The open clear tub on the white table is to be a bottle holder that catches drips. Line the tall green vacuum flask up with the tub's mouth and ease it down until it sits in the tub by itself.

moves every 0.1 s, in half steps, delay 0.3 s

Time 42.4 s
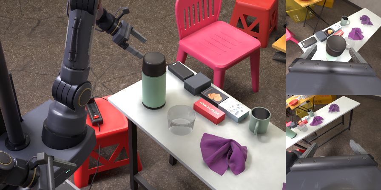C540 R448759460577559523519513403110e342685475 L495771638578562488490493401110e450684586

hold
L491506495500498497500
L480516487502496493500
L467536480505492486500
L456558476504490479500
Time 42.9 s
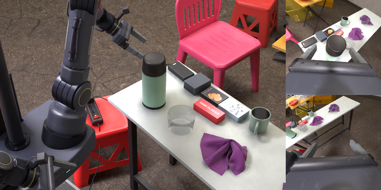C540 R448759460577560523519513403110e342685475 L494771638578561488490493401110e450684586

L459574479505488476500
L473582488506488478500
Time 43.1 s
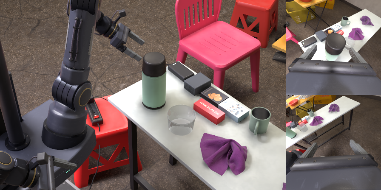C540 R448759460577560523519513403110e342685475 L492773636580559490492495400110e450684586

L486572495504490482500
L496550498503494488500
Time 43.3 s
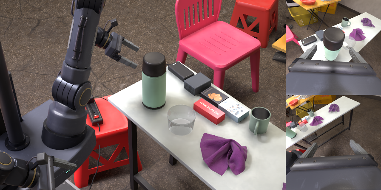C540 R448759460577559523519513403110e342685475 L487781634585552495496497400110e453686592

L499528498502496493500
hold
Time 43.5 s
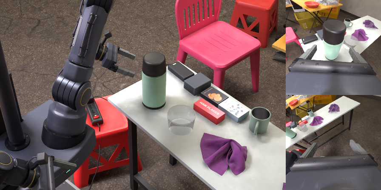C540 R448759460577560523519513403110e342685475 L485791633590544501501499400110e461697610

hold
hold
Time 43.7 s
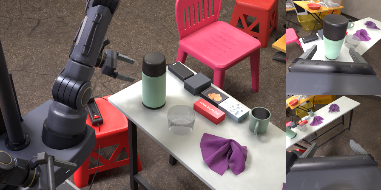C540 R448759460577560523519513403110e342685475 L485795633591541503503500400110e463701615

L500500500
L503502500
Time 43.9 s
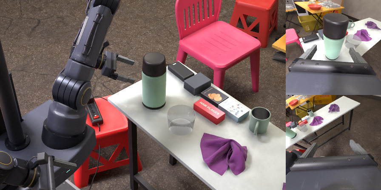C540 R448759460577560523519513403110e342685475 L485795633591541503503500400110e463702615

L517506499
L534512499
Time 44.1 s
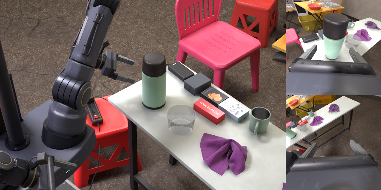C540 R448759460577560523519513403110e342685475 L485795633591541503503500400110e463702615

L553522500
L566528500
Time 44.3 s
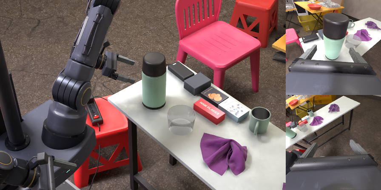C540 R448759460577560523519513403110e342685475 L486796633591541503503500400110e463702615

L564528501
L552522503
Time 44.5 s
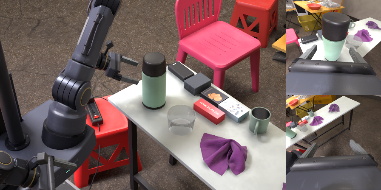C540 R448759460577560523519513403110e342685475 L492798633591541502503500400110e466703615

L541518501
L533514500
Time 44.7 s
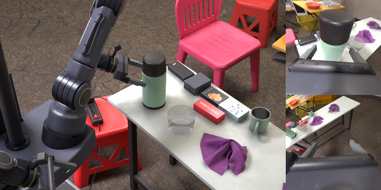C540 R448759460577560523519513403110e342685475 L500801633591541502503500400110e469705615

L523510500
L514506499500500500460
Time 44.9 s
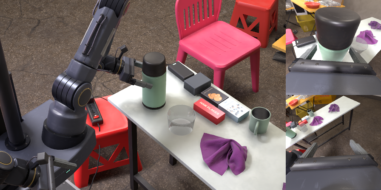C540 R448759460577560523519513403110e342685475 L505804633591541502503500400110e471706615

L509502498500500500460
L503500500500500500460
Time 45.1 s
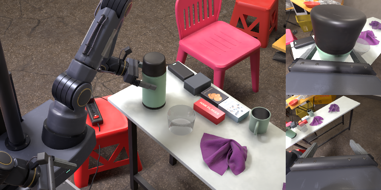C540 R448759460577560523519513403110e342685475 L507805633591541502503500400110e472706615

hold
L498498501500500500460
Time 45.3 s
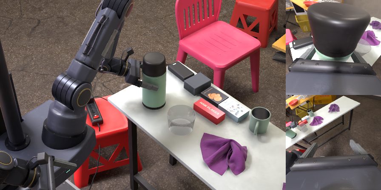C540 R448759460577560523519513403110e342685475 L509806633591541502503500400110e473707615

L498498501500500500490
L498498501500500500490
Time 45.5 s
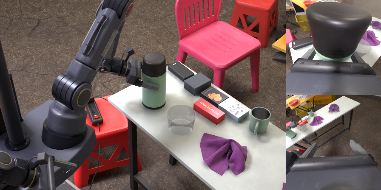C540 R448759460577560523519513403110e342685475 L509806633591541502503500400097e473707615

L498498501500500500490
hold
